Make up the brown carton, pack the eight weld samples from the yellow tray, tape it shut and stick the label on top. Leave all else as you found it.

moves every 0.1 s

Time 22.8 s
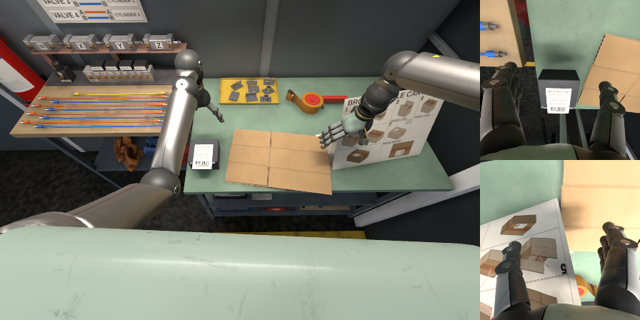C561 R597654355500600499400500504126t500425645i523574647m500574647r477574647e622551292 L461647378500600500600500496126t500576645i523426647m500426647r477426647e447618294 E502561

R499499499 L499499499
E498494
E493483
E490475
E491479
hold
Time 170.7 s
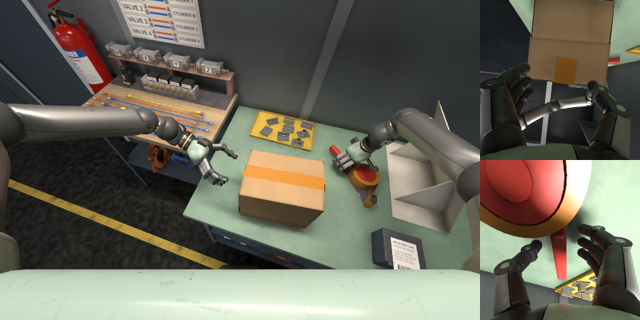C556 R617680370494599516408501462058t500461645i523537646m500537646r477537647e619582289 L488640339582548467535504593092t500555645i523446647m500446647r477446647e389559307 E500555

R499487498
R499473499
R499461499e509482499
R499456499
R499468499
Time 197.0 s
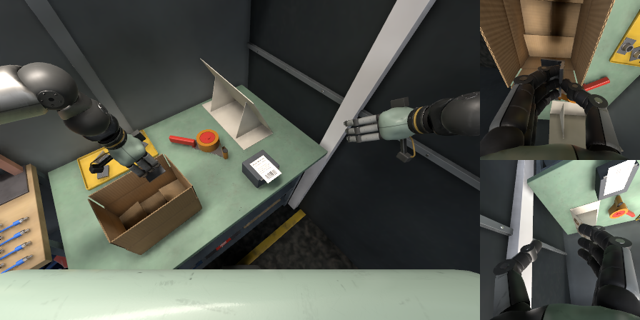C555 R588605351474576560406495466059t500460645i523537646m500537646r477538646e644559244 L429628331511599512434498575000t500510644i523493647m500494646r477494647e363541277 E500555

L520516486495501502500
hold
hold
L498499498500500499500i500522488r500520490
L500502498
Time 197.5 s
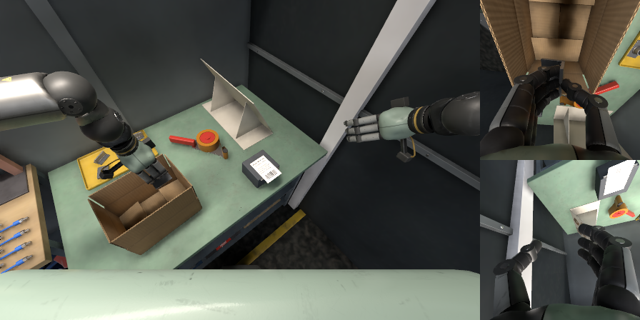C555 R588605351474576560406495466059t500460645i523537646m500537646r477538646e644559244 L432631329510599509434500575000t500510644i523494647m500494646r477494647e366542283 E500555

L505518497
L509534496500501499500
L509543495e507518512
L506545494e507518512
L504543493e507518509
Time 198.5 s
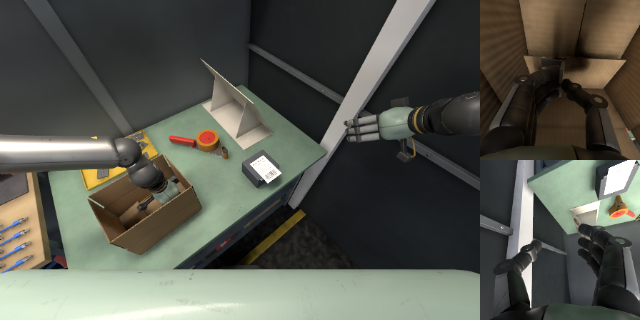C555 R588605350474576560406495466059t500460645i523537646m500537646r477538646e644558244 L439673323511599509435500576000t500510644i523494646m500494646r477494647e373560292 E500555

L500518499
L499510499
hold
hold
hold
L499501498t500484492i500511495m500508496r500511495
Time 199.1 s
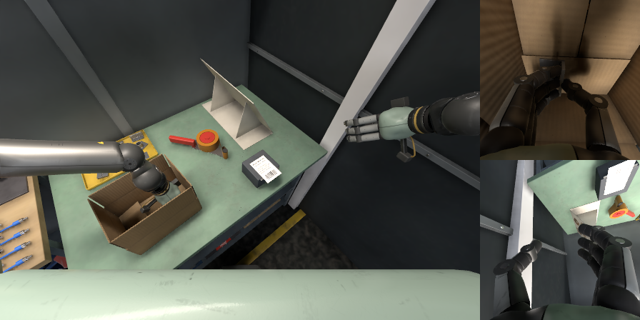C555 R588605351474576560406495466059t500460645i523537646m500537646r477538646e643559244 L439677323511599509435500576000t500510644i523495646m500494646r477494647e374563293 E500555

Lt500500501i500501500m500501500r500501500
Lt500501500i500499500m500499500r500499500
hold
Lt500500499i500499500m500499500r500499500
Li500499500m500498500r500499500
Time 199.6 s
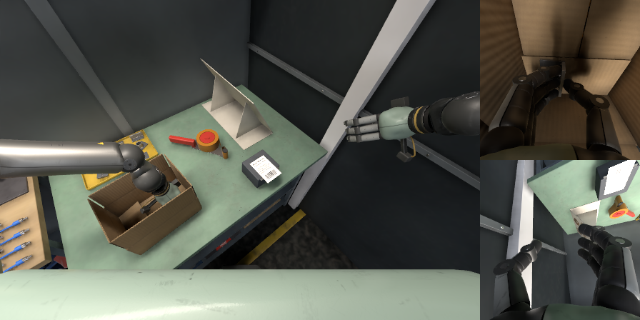C555 R588605351474576560406495466059t500460645i523537646m500537646r477538646e644558244 L439678323511599509435500576004t500513645i523493646m500492646r477492647e374563293 E500555

Lt500504500i500494500m500494500r500495500
Lt500508499i500490500m500492500r500490499
Lr500492499
Lt500504500m500495500
Lt500500501
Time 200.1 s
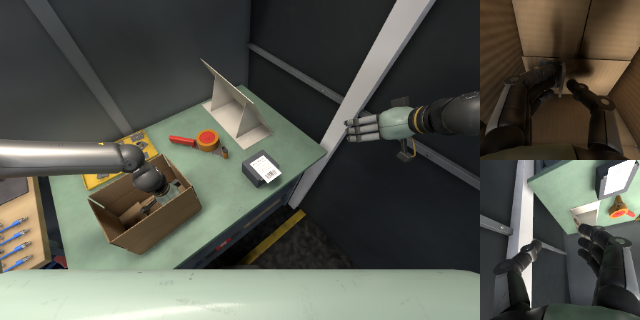C555 R588605351474576560406495466059t500460645i523537646m500537646r477538646e644558244 L439678323511599509435500576019t500520644i523483646m500484646r477483646e374563293 E500555

hold
L499492499
L499479499
L497466503m500500501
L492458509
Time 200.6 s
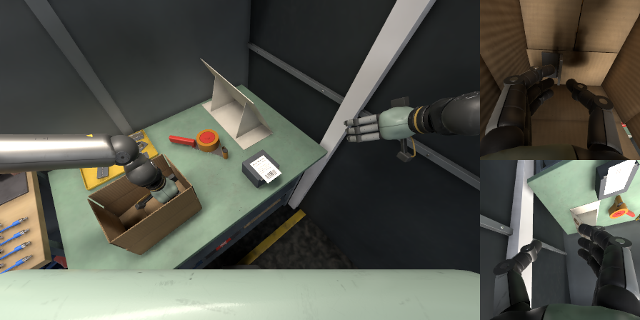C555 R588605351474576560406495466059t500460645i523537646m500537646r477538646e644559244 L438667324511599509435500576018t500519645i523483646m500483647r477483646e372559291 E500555

L489453510e492473492
L492451508
L495450505
L498449501
L499449499
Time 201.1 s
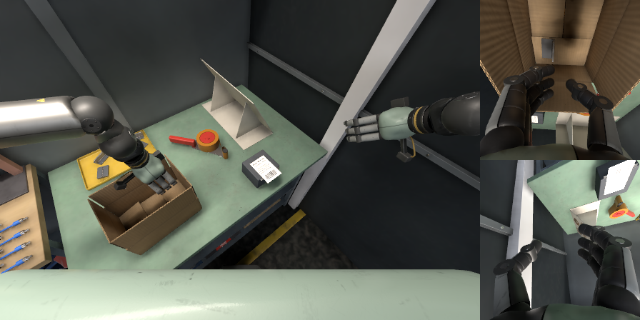C555 R588605351474576560406495466059t500460645i523537646m500537646r477538646e644559244 L435640327511599510435500576018t500519645i523483646m500483647r477483646e367547285 E500555

L499449499
L500461500
L500481500
hold
hold
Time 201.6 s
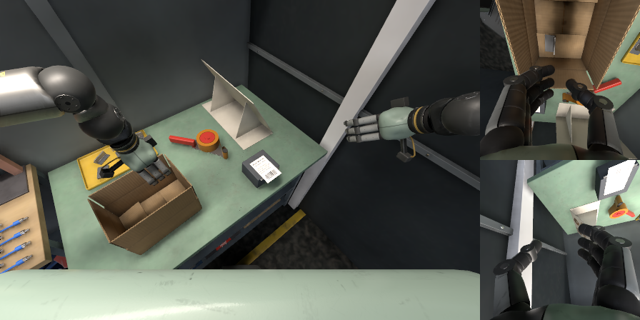C555 R588605351474576560406495466059t500460645i523537646m500537646r477538646e644559244 L435627328511599509435500576018t500519645i523483646m500483647r477483646e366541283 E500555

hold
hold
hold
L499499499
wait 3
L480498506499499500500t500503500i500497501m500496500r500497500e496498492
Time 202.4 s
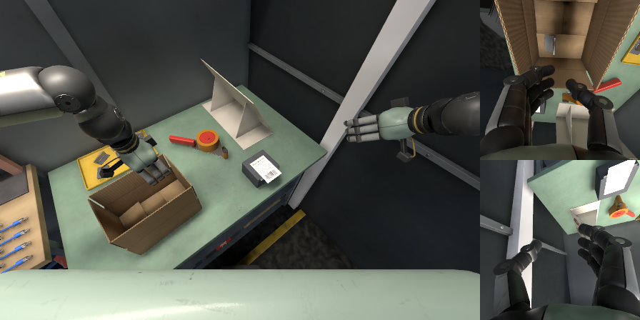C555 R588605351474576560406495466059t500460645i523537646m500537646r477538646e644559244 L434627328511599509435500576018t500519645i523483646m500483647r477483646e366541283 E500555

L459497513498498501500t500504500i500496501r500496500e490499483
L451496515e490501481
L451497515498499500500i500498500e493497485
L452497516498499501500e495496490
L453496516498498501500e497498494
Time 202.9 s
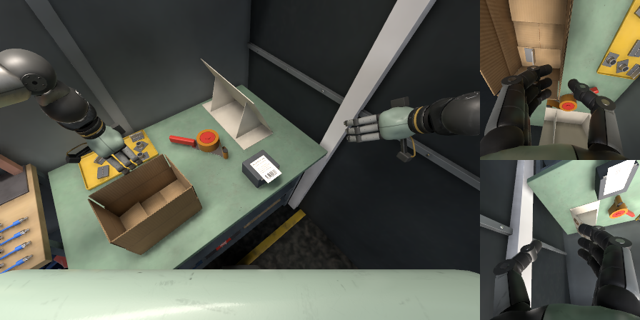C555 R588605351474576560406495466059t500460645i523537646m500537646r477538646e644559244 L408626337510599505433503574026t500523645i523479647m500479647r477479646e362540274 E500555

L453496516498498501500e498498496
L453496516498499502500
L453495516498499502500
L456496514
L473498508500499501500
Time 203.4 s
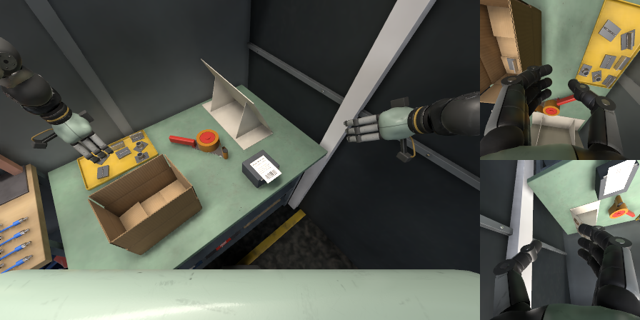C555 R588605351474576560406495466059t500460645i523537646m500537646r477538646e644559244 L383624346509600502431505573026t500523645i523479647m500479647r477479646e362539274 E500555

L491499501
hold
hold
hold
hold
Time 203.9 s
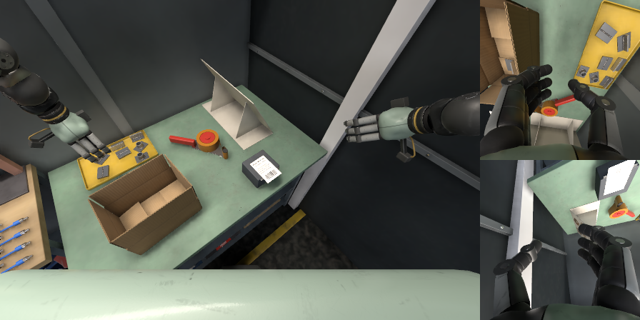C555 R588605351474576560406495466059t500460645i523537646m500537646r477538646e644559244 L383624346508600502431504572026t500523645i523479647m500479647r477479646e362539274 E500555

L501499500
hold
hold
hold
B502497494
B509490480
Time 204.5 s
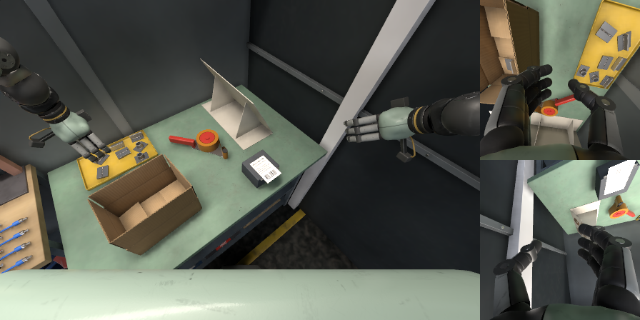C555 R588605351474576560406495466059t500460645i523537646m500537646r477538646e644559244 L383624346508600502431504572026t500523645i523479647m500479647r477479646e363539275 E500555

B518481463
B525474450
B526472446
B524474451
R499498495501500500500 B517482466
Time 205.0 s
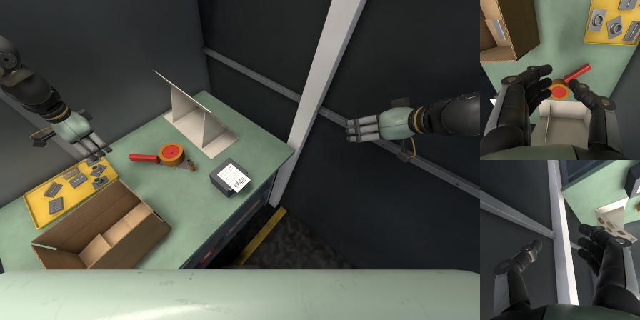C556 R588606350474576559406494466059t500460645i523537646m500537646r477538646e642559242 L383624346508600502431504572026t500523645i523479647m500479647r477479646e361539273 E500555

B507493485
hold
hold
hold
hold
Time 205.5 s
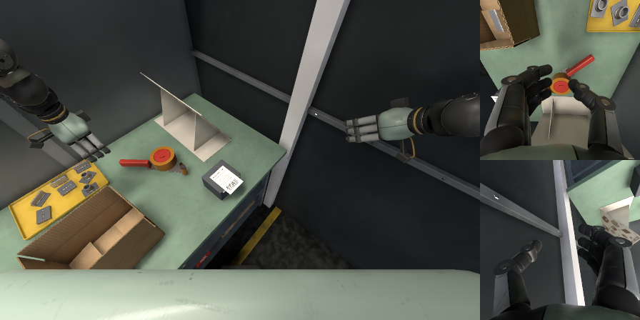C555 R588604351474575560406496466059t500460645i523537646m500537646r477538646e645560245 L383624346509600503431504572026t500523645i523479647m500479647r477479646e364539275 E500555

hold
hold
hold
hold
hold
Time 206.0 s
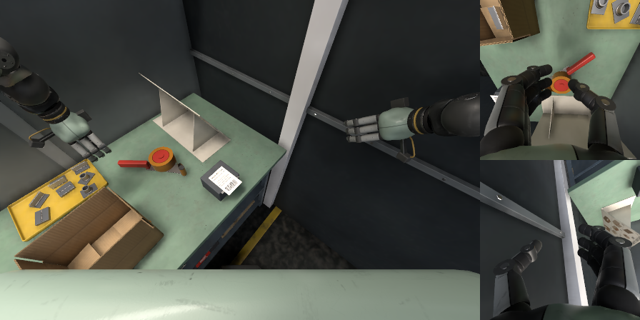C555 R588605350474575560406495466059t500460645i523537646m500537646r477538646e643560243 L383624346508600502431504572026t500523645i523479647m500479647r477479646e362539274 E500555

L483511491499500500500
L468523483499499501500
L460528479499498501500
L459527478498499500500
L459527478498499500500
